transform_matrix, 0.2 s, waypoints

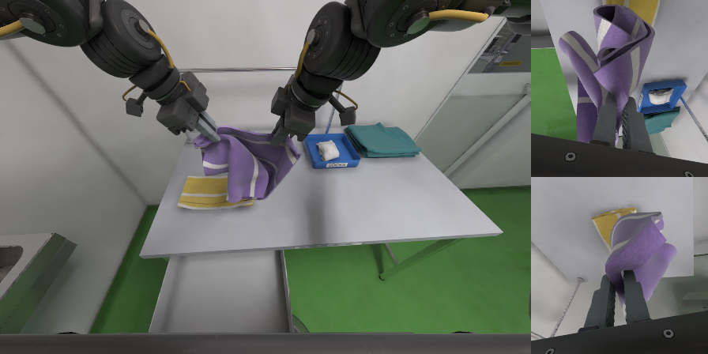R 476 -24 1165, 31 34 -89, -95 9 -30, 12. L 490 121 1164, 24 -40 -88, 95 -8 30, 8. Base. Head 0 47. Camera 130 2 1402, 68 0 -73, 0 -100 0
right matrix: 0.027 -0.950 0.311 0.476 -0.935 0.086 0.344 -0.024 -0.353 -0.300 -0.886 1.165; gripper: 0.012
left matrix: 0.188 0.952 0.243 0.490 0.914 -0.079 -0.399 0.121 -0.360 0.297 -0.884 1.164; gripper: 0.008
base: 0.000 0.000 0.000
head: -0.001 0.822

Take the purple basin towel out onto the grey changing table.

right matrix: 0.038 -0.963 0.267 0.464 -0.934 0.061 0.352 -0.054 -0.355 -0.262 -0.897 1.162; gripper: 0.007
left matrix: 0.155 0.964 0.216 0.470 0.920 -0.062 -0.386 0.090 -0.359 0.259 -0.897 1.161; gripper: 0.005
head: -0.003 0.822
